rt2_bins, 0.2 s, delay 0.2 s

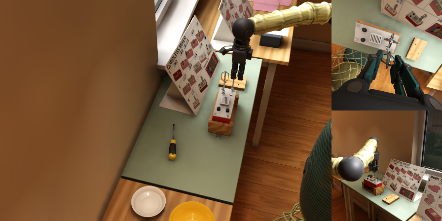R 565 -364 240, -1 1 -100, 15 -99 -1, 31. Base. Camera 286 888 1393, 31 -60 -74, -91 -42 -4

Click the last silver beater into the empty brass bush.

0 128 130 125 126 128 128 211 128 128 128
